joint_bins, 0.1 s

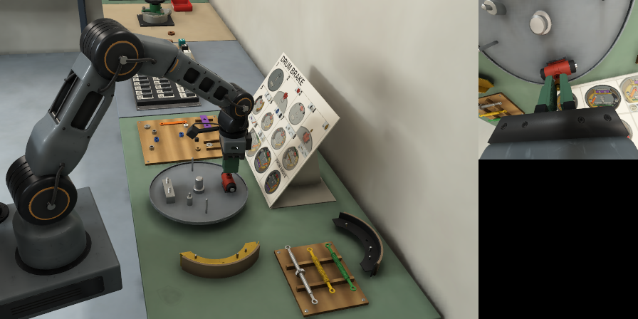R joints -7 26 101 0 53 -154, 516 57 94, -1 0 -100, 32 95 -1, 10. Torso joints 497. Base. Camera 35 -845 807, 40 72 -56, 89 -45 7

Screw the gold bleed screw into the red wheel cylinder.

128 128 129 128 127 129 1 128 128 128 128
